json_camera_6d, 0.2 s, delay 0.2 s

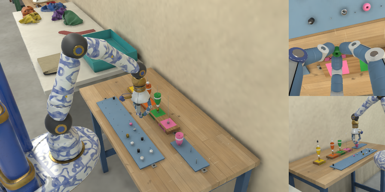R -13 90 1381, 6 82 57, 27 -56 78, 10, tips 0 -13 146, 11 6 146, -12 7 146. Base. Camera 979, -5 -82 -57
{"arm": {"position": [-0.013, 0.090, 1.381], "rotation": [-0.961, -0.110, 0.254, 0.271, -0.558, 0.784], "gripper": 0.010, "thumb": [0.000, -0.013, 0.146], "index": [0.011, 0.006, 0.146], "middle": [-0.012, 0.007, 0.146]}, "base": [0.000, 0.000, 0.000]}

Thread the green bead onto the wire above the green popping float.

{"arm": {"position": [0.021, -0.007, 1.387], "rotation": [-0.921, -0.184, 0.344, 0.387, -0.536, 0.750], "gripper": 0.000, "thumb": [0.000, -0.002, 0.141], "index": [-0.001, -0.001, 0.139], "middle": [0.001, 0.000, 0.139]}, "base": [0.000, 0.000, 0.000]}
